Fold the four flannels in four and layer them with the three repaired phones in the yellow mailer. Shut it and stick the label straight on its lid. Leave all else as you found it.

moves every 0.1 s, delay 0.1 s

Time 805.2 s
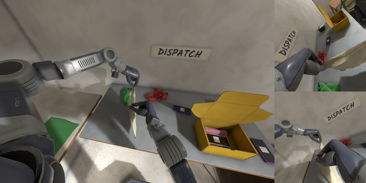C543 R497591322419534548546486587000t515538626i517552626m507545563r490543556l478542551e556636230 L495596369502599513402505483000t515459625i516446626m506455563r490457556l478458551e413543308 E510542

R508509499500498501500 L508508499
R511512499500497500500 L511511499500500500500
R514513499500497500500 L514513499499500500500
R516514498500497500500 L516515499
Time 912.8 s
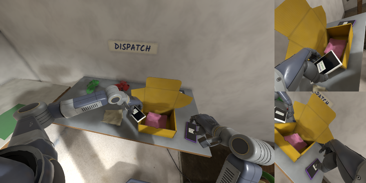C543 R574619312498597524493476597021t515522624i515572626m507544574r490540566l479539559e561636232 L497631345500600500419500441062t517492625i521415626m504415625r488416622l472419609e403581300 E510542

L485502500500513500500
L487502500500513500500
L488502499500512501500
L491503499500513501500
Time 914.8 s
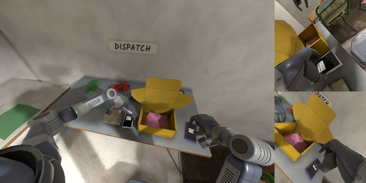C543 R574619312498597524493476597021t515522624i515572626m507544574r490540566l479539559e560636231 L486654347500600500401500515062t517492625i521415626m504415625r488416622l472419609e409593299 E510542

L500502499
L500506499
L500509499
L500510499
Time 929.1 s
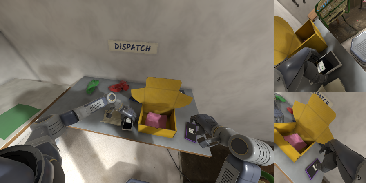C543 R574619312498597525493475597021t515522624i515572626m507544574r490540566l479539559e560636231 L485661346500600499401500514062t516492625i521415626m504415625r487416621l473415609e410597297 E510542

L500493499
hold
hold
hold
L500495499
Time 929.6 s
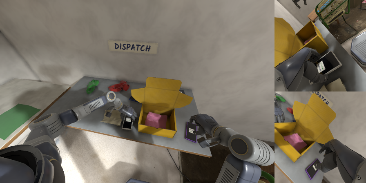C543 R574619312498597525493475597021t515522624i515572626m507544574r490540566l479539559e560636231 L485659346500600499401500514062t515493625i521415626m504415625r488416621l473416609e409596297 E510542

L500490499500498500500
L500486499501497500500
L501483499501497500500e495490502
L501479498500496500500
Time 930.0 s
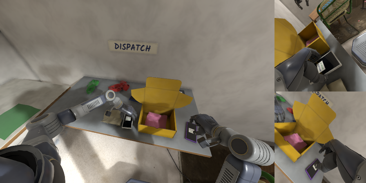C543 R574619312498597525493475597021t515522624i515572626m507544574r490540566l479539559e560636231 L485655346500600500401500511062t515493625i521415626m504415625r488416621l473416609e408595297 E510542

L501478498500495501500
L502479498500495500500
L503480499500494500500
L503482499500492500500
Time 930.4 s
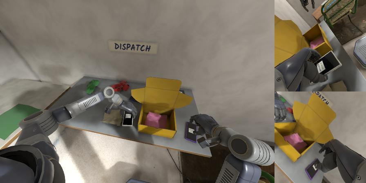C543 R574620312498597525493475597021t515522624i515572626m507544574r490540566l479539559e560636231 L486646346500600500400500503062t515493625i521415626m504415625r488416621l473416609e405590297 E510542

L504484498500490500500e494489500
L506486498500489500500
L507487498500488500500
L509488497500488500500
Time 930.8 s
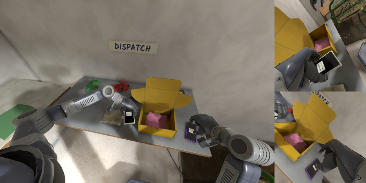C543 R574620312498597525493475597021t515522624i515572626m507544574r490540566l479539559e560636231 L488640346500600500401500488062t515493625i521415626m504415625r488416621l473416609e402586297 E510542

L510488497500489500500
L511489497500489500500
L512491497500488500500
L512492498501488500500
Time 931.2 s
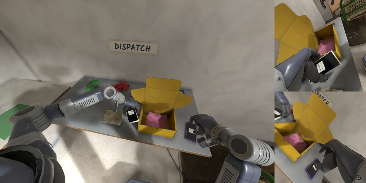C543 R574620312498597525493475597021t515522624i515572626m507544574r490540566l479539559e560636231 L493635345500600499405500468062t515493625i521415626m504415625r488416621l473416609e402582298 E510542

L512493498501488500500
L512495497500488500500e506492508
L513497497500488500500e506493508
L513499498500489500500e508497508
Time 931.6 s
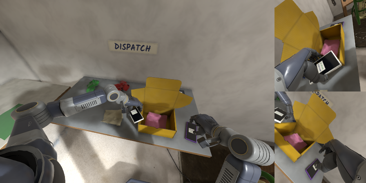C543 R574620312498597525493475597021t515522624i515572626m507544574r490540566l479539559e560636231 L498633345500600500412500453062t515493625i521415626m504415625r488416621l473416609e403580300 E510542

L513499498500489499500e510500508
L514499498500488500500
L515499498500488500500
L515498498501488500500
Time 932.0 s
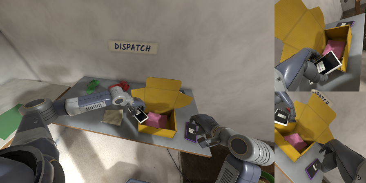C543 R574620312498597525493475597021t515522624i515572626m507544574r490540566l479539559e560636231 L504633344500600500422500437062t515493625i521415626m504415625r488416621l473416609e409580305 E510542

L515498498501488500500
L516499499500488500500
L517499499500488500500
L518499499500488500500
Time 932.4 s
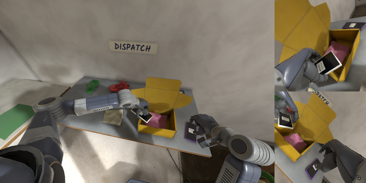C543 R574620312498597525493475597021t515522624i515572626m507544574r490540566l479539559e560636231 L511633344500600500435500424062t515493625i521415626m504415625r488416621l473416609e417582309 E510542

L518499499500489500500e523501511
L518499499500489500500e524500511
L518499499501488500500e526502510
L519499499501488500500e527503509
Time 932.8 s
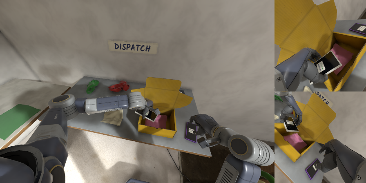C543 R574620312498597525493475597021t515522624i515572626m507544574r490540566l479539559e560636231 L518633344500600500448500415062t515493625i521415626m504415625r488416621l473416609e424582313 E510542

L520500499500489500500e528502508
L522506499500489500500e531503507
L524512499500489500500
L524519499500490500500
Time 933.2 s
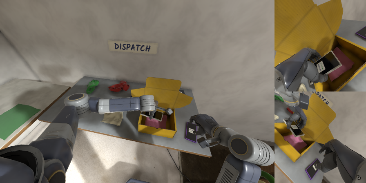C543 R574620312498597525493475597021t515522624i515572626m507544574r490540566l479539559e560636231 L528635344500600500464500407062t515493625i521415626m504415625r488416621l473416609e437584317 E510542

L521524499501491500500
L513525499501493500500
L506524499500496500500e511511496
L502523499e506508497
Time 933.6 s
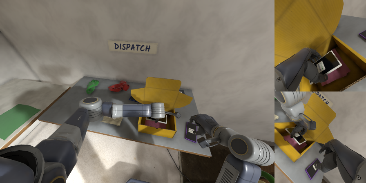C543 R574620312498597525493475597021t515522624i515572626m507544574r490540566l479539559e559636231 L535646344499600500476500403062t515493625i521415626m504415625r488416621l473416609e449589316 E510542

L500522499e503507497
L500521499
L500520500
L500518499
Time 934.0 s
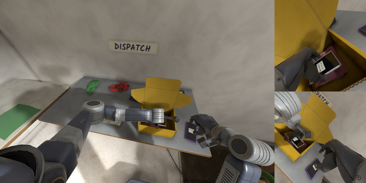C543 R574620312498597525493475597021t515522624i515572626m507544574r490540566l479539559e560636231 L536657345499600499476499403062t515493625i521415626m504415625r488416621l473416609e451594314 E510542

L500515499
L499512499t498474497m501509499r499504500l500501500
L499508499
L499504499
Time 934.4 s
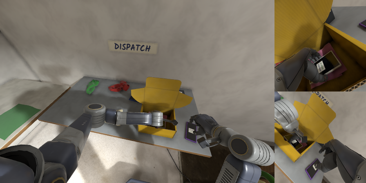C543 R574620312498597525493475597021t515522624i515572626m507544574r490540566l479539559e560636231 L536663345500600500476499403062t514493625i521415626m504415625r487416622l473417609e452597313 E510542

Lt502472496i500515499r501504500l500501500
hold
hold
L500499499t502475497i499513499m500508499r500503500l500499500
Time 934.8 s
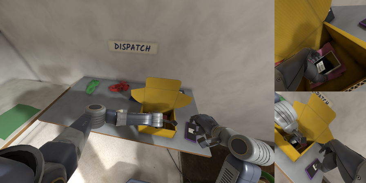C543 R574620312498597525493475597021t515522624i515572626m507544574r490540566l479539559e560636231 L536664345500600500476500403062t515492625i521415626m504415625r487416622l473418609e452597313 E510542

Lt501487500i499505500m500502500r500498500l500495500
Lt500501500i500496500m500495500r500493500l500492499
Lt499506500i500493500m500493500r500492500l500492499
Lt499507500i500493500m500493500
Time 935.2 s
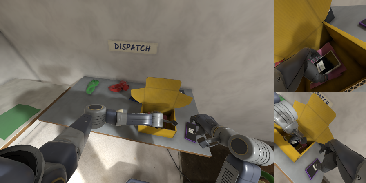C543 R574620312498597525493475597021t515522624i515572626m507544574r490540566l479539559e560636231 L536664344500600500476500403068t515494625i521411626m504411626r487410622l472410609e452597313 E510542

Lt500507500m500496500
Lt500502500m500499500l500498499
Ll500498499
hold
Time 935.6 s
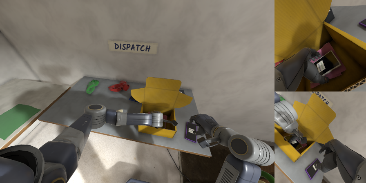C542 R574620312498597525493475597021t515522624i515572626m507544574r490540566l479539559e560636231 L536664345500600500476500403077t515500625i521408626m504407626r487407622l472408608e452597313 E510542

Li500498499
hold
hold
Li501499500
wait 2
L499494499
L499487499e499493504
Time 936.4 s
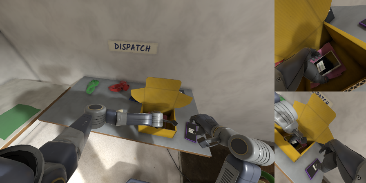C542 R574620312498597525493475597021t515522624i515572626m507544574r490540566l479539559e560636231 L536663344500600500476500403076t515499625i522407625m504407626r487407622l472406607e452597313 E510542

L499479499e498489506
L499473498i499501500e497488506
L498467497501500500500e495487506
L496463497502501499500e493486506
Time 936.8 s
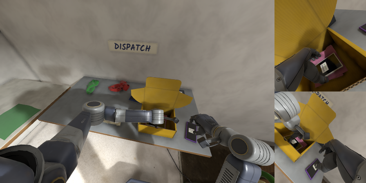C543 R574619312498597525493475597021t515522624i515572626m507544574r490540566l479539559e560636231 L536653344500600500476500403077t515499625i521407625m504407626r487407622l472406607e451592315 E510542

L494462497502501499500e491484506
L492463497503502499500
L490468496503503499500
L486475495503504500500
